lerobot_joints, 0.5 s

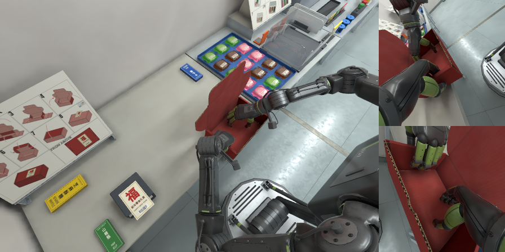R joints 50 37 -79 106 37 -52 32, 441 -47 797, 0 0 -100, 73 68 1, 57, tips 15 11 124, 21 83 126, 4 82 125, -12 83 121, -28 85 109. L joints 26 35 -38 106 68 -75 -42, 395 106 819, 0 -1 -100, -13 99 -1, 3, tips 16 -43 121, 20 -61 124, 4 -62 124, -12 -63 120, -28 -62 109. Torso joints 435. Base. Camera 249 422 1597, 37 -31 -87, -64 -77 0
{"right_j1.pos": 50.2, "right_j2.pos": 36.7, "right_j3.pos": -78.9, "right_j4.pos": 105.9, "right_j5.pos": 37.5, "right_j6.pos": -52.3, "right_j7.pos": 31.7, "right_grip.pos": 59, "right_thumb_x.pos": 14.6, "right_thumb_y.pos": 10.9, "right_thumb_z.pos": 124.4, "right_index_x.pos": 21.2, "right_index_y.pos": 82.6, "right_index_z.pos": 125.7, "right_middle_x.pos": 3.8, "right_middle_y.pos": 82.5, "right_middle_z.pos": 125.3, "right_ring_x.pos": -12.3, "right_ring_y.pos": 83.5, "right_ring_z.pos": 121.5, "right_little_x.pos": -27.8, "right_little_y.pos": 84.9, "right_little_z.pos": 109.4, "left_j1.pos": 25.9, "left_j2.pos": 35.1, "left_j3.pos": -37.9, "left_j4.pos": 106.2, "left_j5.pos": 68.5, "left_j6.pos": -75.0, "left_j7.pos": -41.8, "left_grip.pos": 4, "left_thumb_x.pos": 15.9, "left_thumb_y.pos": -43.4, "left_thumb_z.pos": 121.3, "left_index_x.pos": 20.1, "left_index_y.pos": -61.5, "left_index_z.pos": 124.0, "left_middle_x.pos": 4.1, "left_middle_y.pos": -62.3, "left_middle_z.pos": 123.8, "left_ring_x.pos": -12.5, "left_ring_y.pos": -62.7, "left_ring_z.pos": 120.5, "left_little_x.pos": -27.7, "left_little_y.pos": -62.3, "left_little_z.pos": 108.8, "t1.pos": 434.7, "forward.pos": 0.0, "left.pos": 0.0, "turn_left.pos": 0.0}

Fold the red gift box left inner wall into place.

{"right_j1.pos": 49.7, "right_j2.pos": 36.2, "right_j3.pos": -79.7, "right_j4.pos": 104.7, "right_j5.pos": 37.8, "right_j6.pos": -52.2, "right_j7.pos": 31.3, "right_grip.pos": 60, "right_thumb_x.pos": 17.0, "right_thumb_y.pos": 12.3, "right_thumb_z.pos": 124.1, "right_index_x.pos": 21.4, "right_index_y.pos": 81.9, "right_index_z.pos": 124.6, "right_middle_x.pos": 4.7, "right_middle_y.pos": 86.8, "right_middle_z.pos": 126.4, "right_ring_x.pos": -12.2, "right_ring_y.pos": 83.3, "right_ring_z.pos": 121.4, "right_little_x.pos": -27.7, "right_little_y.pos": 85.1, "right_little_z.pos": 109.3, "left_j1.pos": 26.1, "left_j2.pos": 35.2, "left_j3.pos": -37.9, "left_j4.pos": 106.1, "left_j5.pos": 68.8, "left_j6.pos": -75.2, "left_j7.pos": -42.0, "left_grip.pos": 0, "left_thumb_x.pos": 19.5, "left_thumb_y.pos": -68.1, "left_thumb_z.pos": 107.2, "left_index_x.pos": 20.0, "left_index_y.pos": -48.3, "left_index_z.pos": 119.1, "left_middle_x.pos": 4.3, "left_middle_y.pos": -56.6, "left_middle_z.pos": 121.3, "left_ring_x.pos": -12.2, "left_ring_y.pos": -60.1, "left_ring_z.pos": 119.6, "left_little_x.pos": -27.7, "left_little_y.pos": -61.3, "left_little_z.pos": 108.8, "t1.pos": 434.3, "forward.pos": 0.0, "left.pos": 0.0, "turn_left.pos": 0.0}
